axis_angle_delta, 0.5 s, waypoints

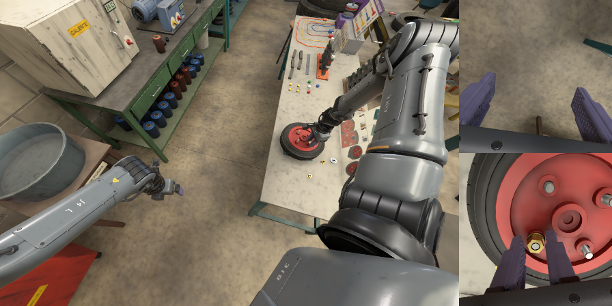R 195 -688 96, 0 0 -100, 76 -65 0, 27. L 501 16 160, 0 -4 -100, -71 -71 3, 94. Base. Camera 205 -46 818, 33 -34 -88, -72 -69 0

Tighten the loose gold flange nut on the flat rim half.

right position: 0.0 0.0 0.0; rotation: 0.00 0.00 1.00 10.8
left position: 0.0 0.0 0.0
base: 0.0 0.0 0.0
